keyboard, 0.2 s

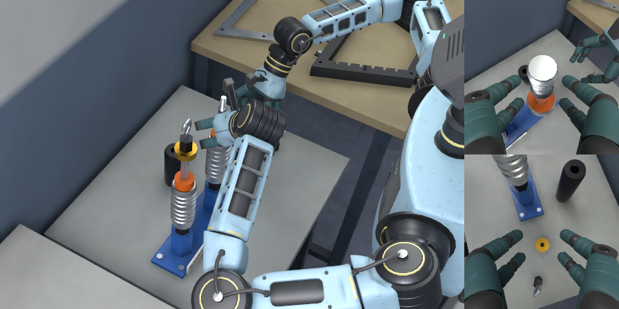R 125 1043 1034, -35 87 -35, -70 0 72, 48, tips 19 -32 131, 19 32 131, -19 31 131, -19 -32 131. L 54 939 904, -28 73 62, 91 0 41, 54, tips 19 35 131, 19 -35 131, -19 -34 131, -19 34 131. Base. Camera 1897, 6 74 66, 100 -8 0

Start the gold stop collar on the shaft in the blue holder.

R> z2 L> d12 r10 s28 middle 0 -1 0
